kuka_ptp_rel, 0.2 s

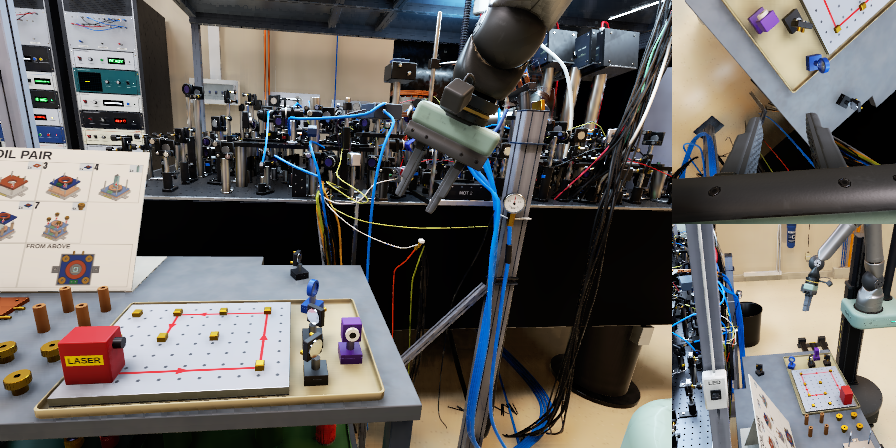R joints 80 6 2 131 31 27 18, 180 -398 245, 30 -25 -92, 80 -46 39, 40. Torso joints 504. Camera 357 80 334, -12 -96 -27, -99 11 4

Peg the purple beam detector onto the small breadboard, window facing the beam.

PTP_REL {A1 -6.23, A2 0.52, A3 0.95, A4 3.29, A5 -9.28, A6 -7.42, A7 6.72}
